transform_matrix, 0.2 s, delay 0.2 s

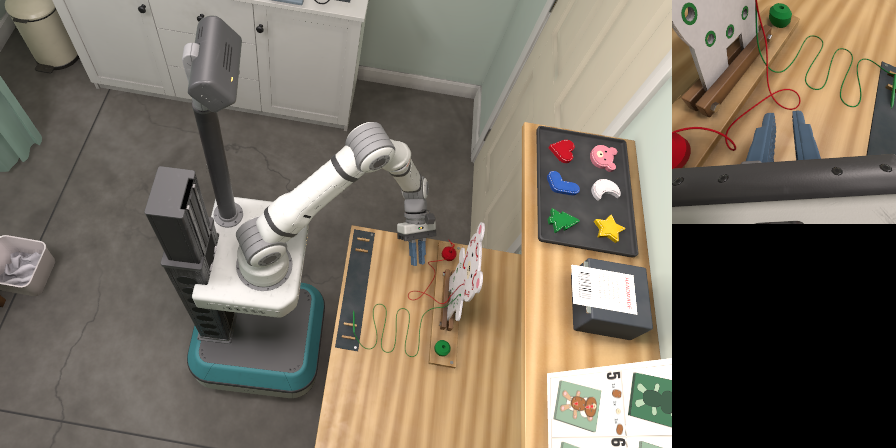R 518 83 85, 19 -77 -61, -89 -40 23, 17. Base. Camera 239 -630 1615, 1 47 -89, 99 11 7
matrix: 0.418 -0.889 0.187 0.518 -0.497 -0.396 -0.772 0.083 0.760 0.230 -0.608 0.085; gripper: 0.017
base: 0.000 0.000 0.000

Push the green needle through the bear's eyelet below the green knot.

matrix: 0.398 -0.913 -0.085 0.450 -0.797 -0.299 -0.524 -0.006 0.453 0.276 -0.847 0.075
